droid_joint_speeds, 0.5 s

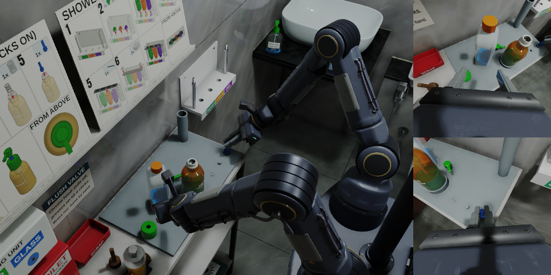R joints -5 36 -26 118 104 30 31, 517 -206 62, 59 39 -71, 55 -83 0, 9. L joints -15 24 -24 117 74 21 67, 520 161 149, 57 -42 -71, -59 -81 1, 70. Torso joints 542. Base. Camera 100 729 1098, 33 -63 -70, -88 -48 1

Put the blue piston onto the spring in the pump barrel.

[-0.16, -0.21, -0.04, -0.01, -0.42, -0.10, 0.47, 0.94, 0.00, 0.00, 0.00, 0.00, -0.01, 0.00, 0.01, 0.36, -0.001, 0.000, 0.000, 0.000]
